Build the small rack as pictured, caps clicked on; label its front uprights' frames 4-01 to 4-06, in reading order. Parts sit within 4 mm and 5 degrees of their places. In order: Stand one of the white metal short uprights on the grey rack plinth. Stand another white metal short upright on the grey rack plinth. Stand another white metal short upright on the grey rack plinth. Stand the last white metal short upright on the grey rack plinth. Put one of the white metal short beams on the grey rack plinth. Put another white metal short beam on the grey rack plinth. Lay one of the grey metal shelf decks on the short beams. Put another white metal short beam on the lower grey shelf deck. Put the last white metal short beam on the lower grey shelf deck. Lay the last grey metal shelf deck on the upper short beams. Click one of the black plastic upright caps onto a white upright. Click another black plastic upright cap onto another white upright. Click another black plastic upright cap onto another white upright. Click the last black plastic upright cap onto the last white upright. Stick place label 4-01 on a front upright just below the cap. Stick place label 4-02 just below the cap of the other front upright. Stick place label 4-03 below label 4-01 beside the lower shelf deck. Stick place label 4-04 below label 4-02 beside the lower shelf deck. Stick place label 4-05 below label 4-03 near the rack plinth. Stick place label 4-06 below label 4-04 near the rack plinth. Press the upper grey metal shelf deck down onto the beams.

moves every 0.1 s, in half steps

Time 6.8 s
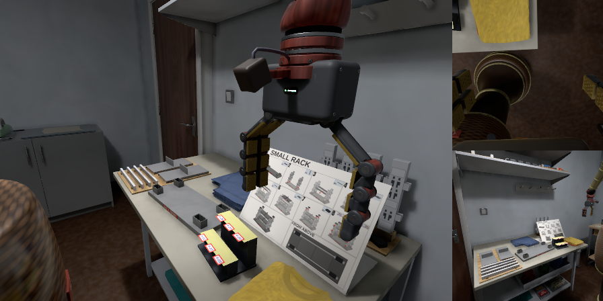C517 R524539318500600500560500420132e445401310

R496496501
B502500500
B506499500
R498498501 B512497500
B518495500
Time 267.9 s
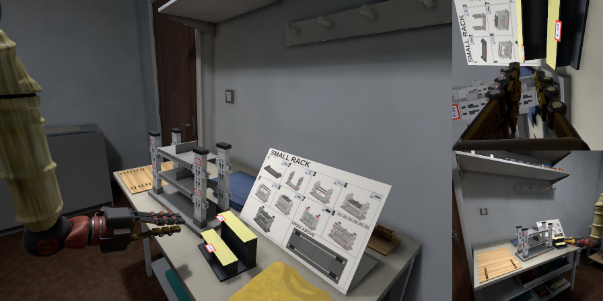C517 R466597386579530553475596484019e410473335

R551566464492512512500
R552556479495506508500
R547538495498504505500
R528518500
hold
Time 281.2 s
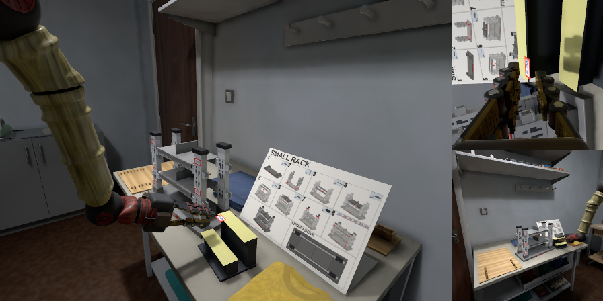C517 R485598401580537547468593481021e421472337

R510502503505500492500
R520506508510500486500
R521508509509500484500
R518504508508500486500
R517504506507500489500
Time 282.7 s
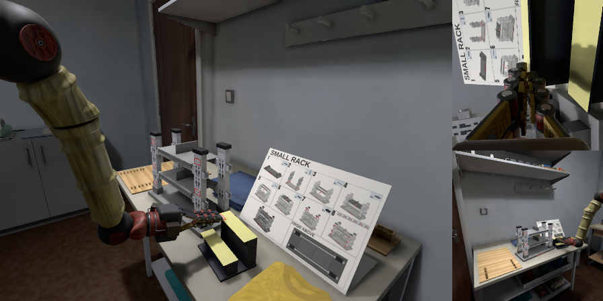C517 R492601405585521549482598489000e423487339

R496492495
R488480490
R474464482
R460446468501496497500
R448434457504494494500
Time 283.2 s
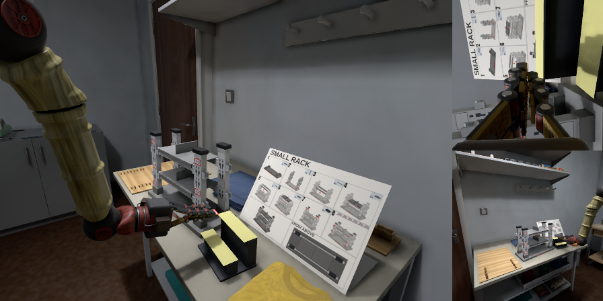C517 R485593400584520551483598489000e420480337

R440426452506492493500
R433426459509490490500
R424440490510488486500e455482489
R417466524510486486500
R431514551510486486500
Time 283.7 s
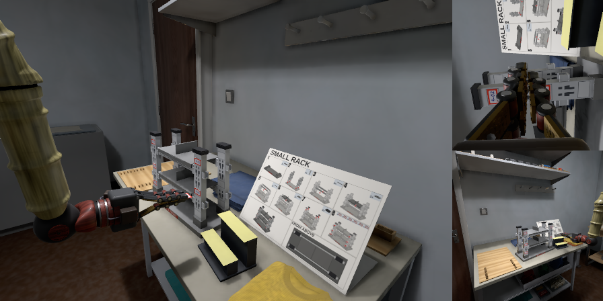C517 R466579398579508561493600496001e409470333

R457556563508488488500
R484578561507488491500
R505572554506490493512
R521552545504494494500
R530528540501496497500
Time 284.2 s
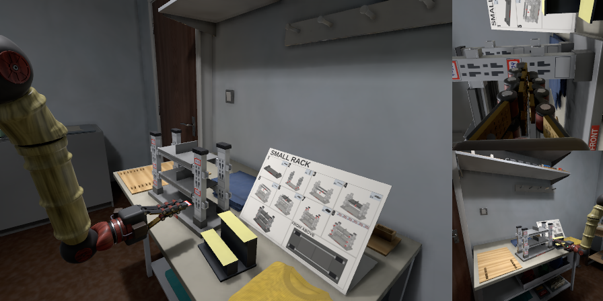C517 R465597414575499567501600501002e409495341

R522510524500496500500
hold
hold
hold
hold
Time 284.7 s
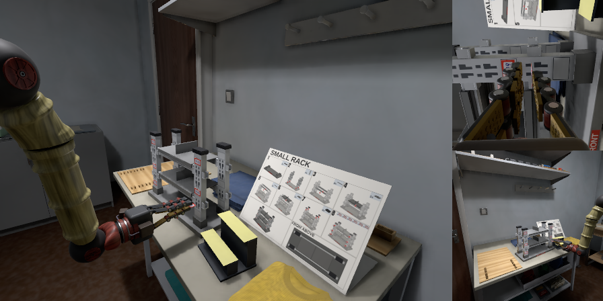C517 R467598416574499568501600501013e411497341

hold
hold
hold
R499498498
hold
R499498498
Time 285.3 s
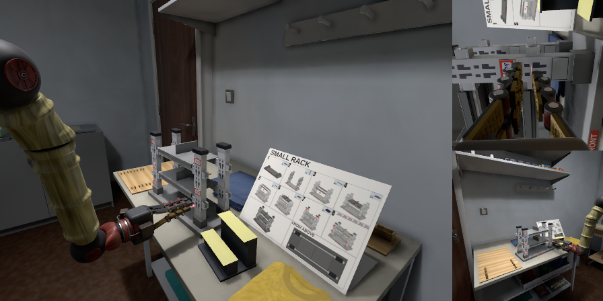C517 R467598416574499568501600500013e411498341

hold
hold
hold
hold
hold
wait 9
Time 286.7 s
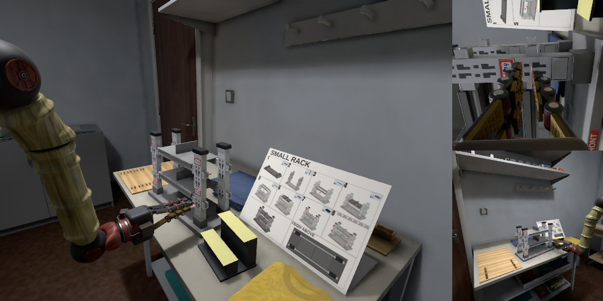C517 R467598417574499568501600500013e411498342

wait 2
R502496499
R508498505
R515500512
R512508510
R508518504
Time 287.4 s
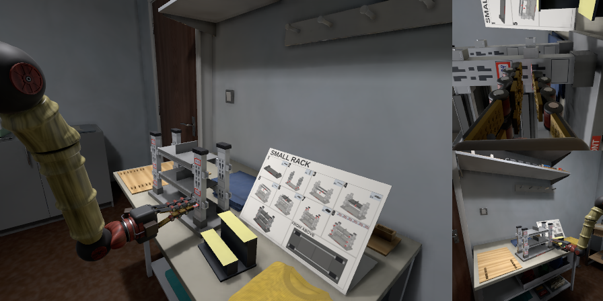C517 R469599419574499568501600501013e413500342

R504524499
R504522500
R504520500499500503500
R505520502496500506500
R505518502490500512500
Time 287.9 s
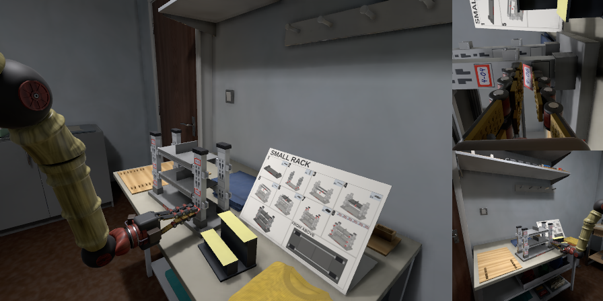C517 R471607420574501568499600499013e414505343

R504516500487500516500
R505506502488500513500
R506504504491500510500
R509500507
R509498507
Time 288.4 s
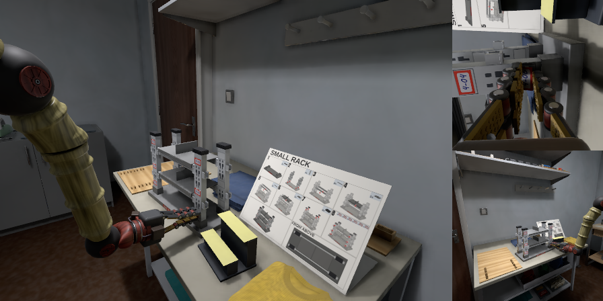C517 R472610422573515567489599490013e415500343

R508496505
hold
hold
R505496502497500503504
R503498503496500506500
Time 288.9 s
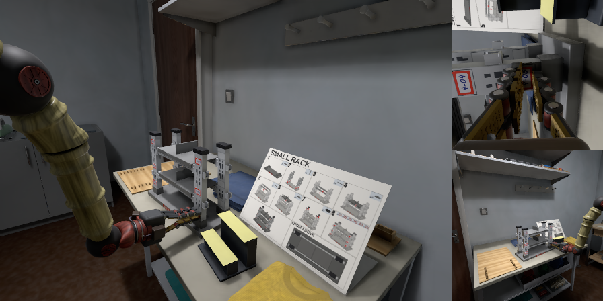C517 R473610422573516567488599489013e416500343

hold
R505498502497500503508
R505496502494500507500e502488493
R505494502489500510500
R505494502493500509500
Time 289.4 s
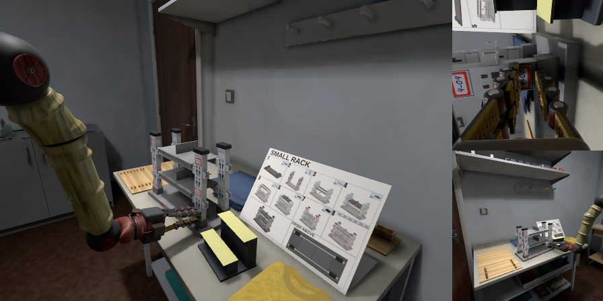C517 R472610421571524566483597484021e416495342

hold
R506496504
hold
hold
R492494490
R475492479498500501519
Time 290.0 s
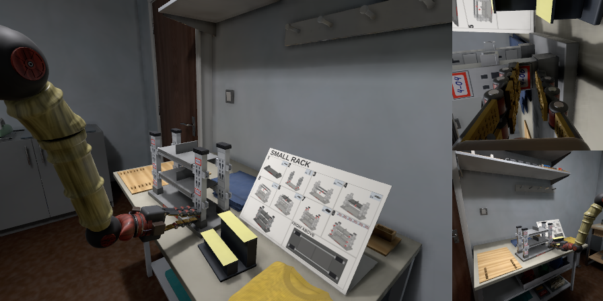C517 R472610421571525566481597483021e415494342

R453482471500500500500
R434466471503500497500
R424450484506500493500
R420436502508500493500
R422428514509500490500
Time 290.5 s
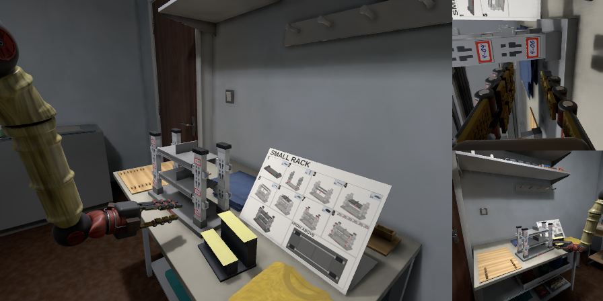C517 R454601417571521567484598486039e403486342

R427424521508502488500
R436420528510502488500
R446414537514500486500
R460414547514500486500
R474420557511500490500
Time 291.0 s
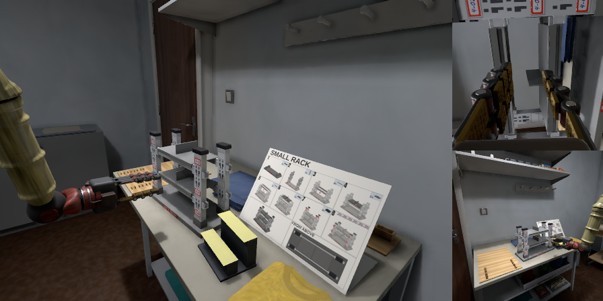C517 R438580426573506568495600496040e390478342

R496436559507500491500
R512458551506500493500
R513478529
R505490507
hold
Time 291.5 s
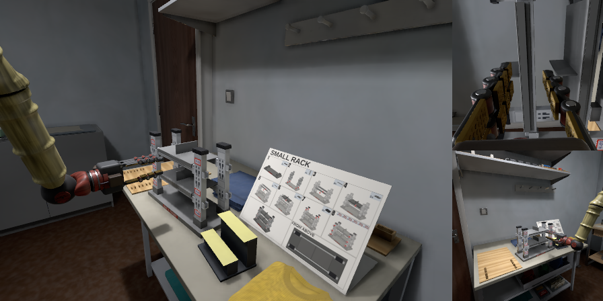C517 R439571437574500568500600500040e391476344

hold
hold
hold
R521498516501500497500
R540498532505500496500
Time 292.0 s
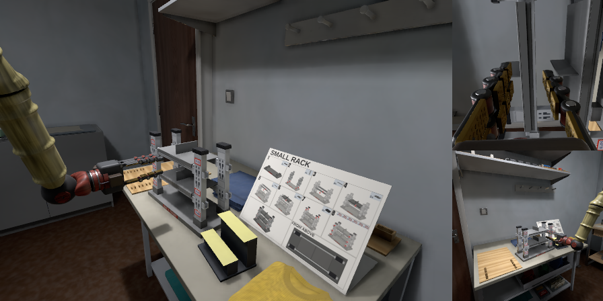C517 R440571438574499568501600500040e392477345

R549498540505500496500
R544498539504498494500
R537494531
R527494522503500497500
R524492519502500499500
